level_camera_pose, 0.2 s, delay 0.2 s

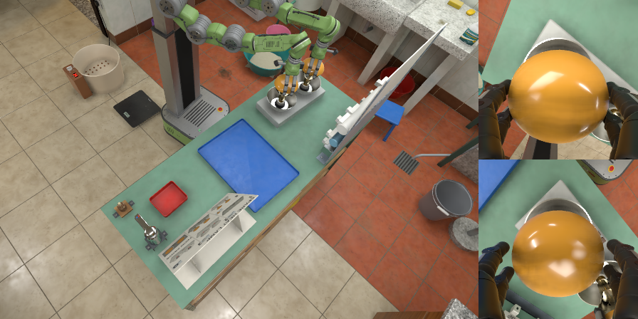R 340 1129 1049, 0 100 0, -1 0 100, 124, tips 19 -70 147, 18 70 147, -18 70 147, -18 -70 147. L 490 1138 1178, 0 100 0, -25 0 -97, 114, tips 19 66 148, 18 -64 148, -18 -63 148, -18 64 148. Base. Camera 1356, 8 88 47, 100 -9 0
R585782512500600500499500600124t500500500i500500500m500500500r500500500 L623785545500600500475500403114t500500500i500500500m500500500r500500500 B500500500

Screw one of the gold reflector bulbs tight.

R585785512500600500499500600115t500504500i500495500m500495500r500502500 L622785545500600500475500403098t499485503i501519503m501519503r501482503
